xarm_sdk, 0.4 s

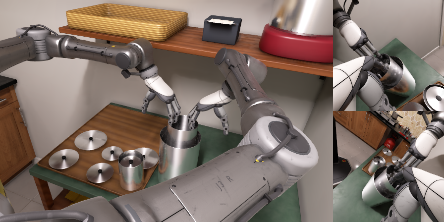R 696 29 271, 6 -13 -99, -45 88 -14, 92, tips 10 -3 134, 25 105 135, 6 106 135, -11 105 132. L 611 195 271, -7 12 -99, -45 88 14, 94, tips 10 4 134, 25 -106 135, 7 -106 136, -11 -106 131. Base. Camera 153 -344 733, 58 62 -52, 75 -66 5
right.set_servo_cartesian([696.5, 28.9, 270.7, -172.0, -0.4, -153.1])
right.set_gripper_position(756)
right.move_thumb(9.8, -3.1, 133.6)
right.move_index(25.3, 104.9, 135.3)
right.move_middle(6.4, 105.7, 135.3)
right.move_ring(-11.4, 105.4, 131.6)
left.set_servo_cartesian([610.7, 195.4, 271.3, 171.9, -0.2, -153.1])
left.set_gripper_position(769)
left.move_thumb(9.7, 4.0, 133.9)
left.move_index(25.4, -106.5, 135.3)
left.move_middle(6.6, -105.7, 135.6)
left.move_ring(-11.3, -106.3, 131.0)
base.move(0.0, 0.0, 0.0)

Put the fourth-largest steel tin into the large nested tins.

right.set_servo_cartesian([696.3, 24.8, 199.1, -171.7, -0.2, -153.3])
right.set_gripper_position(636)
right.move_thumb(10.0, -3.5, 134.3)
right.move_index(25.6, 92.3, 136.6)
right.move_middle(6.4, 105.9, 135.3)
right.move_ring(-12.4, 102.4, 131.4)
left.set_servo_cartesian([606.9, 198.1, 199.3, 171.7, -0.1, -153.1])
left.set_gripper_position(643)
left.move_thumb(9.5, 3.8, 133.9)
left.move_index(24.9, -91.9, 137.3)
left.move_middle(6.6, -105.9, 135.6)
left.move_ring(-11.4, -102.7, 132.1)
